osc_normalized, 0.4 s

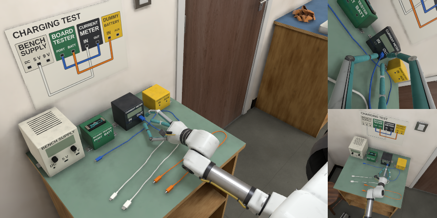R 699 -197 849, 97 8 -25, 18 -87 45, 31, tips 0 -21 199, 19 11 199, -19 11 200. Camera 13 280 1593, 60 -49 -64, -64 -77 -1

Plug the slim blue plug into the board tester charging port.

[-0.181, 0.126, 0.173, -0.013, -0.029, 0.341, 0.64, 0.000, 0.000, 0.000, 0.000, 0.000, 0.000, 0.000, 0.000, 0.000]
